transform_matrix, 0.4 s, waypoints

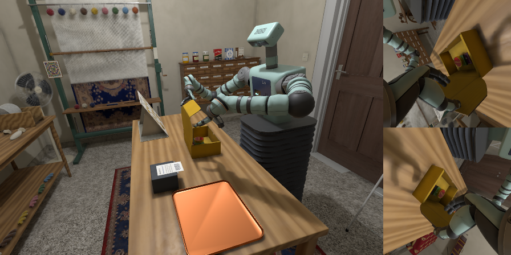R 533 -194 211, 75 36 -56, -60 73 -33, 44, tips 13 11 104, 17 68 105, 3 68 105. L 542 131 206, 74 -36 -56, 58 77 26, 45, tips 13 -11 105, 18 -67 105, 3 -68 105. Base. Camera 788 1000 576, -22 -90 -39, -96 26 -6
right matrix: -0.288 -0.598 0.748 0.533 -0.585 0.728 0.357 -0.194 -0.758 -0.335 -0.559 0.211; gripper: 0.044; thumb: 0.013 0.011 0.104; index: 0.017 0.068 0.105; middle: 0.003 0.068 0.105
left matrix: -0.338 0.579 0.742 0.542 0.521 0.772 -0.364 0.131 -0.784 0.264 -0.563 0.206; gripper: 0.045; thumb: 0.013 -0.011 0.105; index: 0.018 -0.067 0.105; middle: 0.003 -0.068 0.105
base: 0.000 0.000 0.000

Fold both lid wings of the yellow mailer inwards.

right matrix: -0.034 -0.706 0.708 0.542 -0.695 0.525 0.491 -0.181 -0.718 -0.475 -0.508 0.224; gripper: 0.037; thumb: 0.013 0.016 0.104; index: 0.017 0.064 0.105; middle: 0.003 0.066 0.105
left matrix: -0.089 0.717 0.692 0.553 0.660 0.563 -0.498 0.141 -0.746 0.412 -0.523 0.217; gripper: 0.039; thumb: 0.013 -0.014 0.105; index: 0.018 -0.064 0.105; middle: 0.003 -0.066 0.105
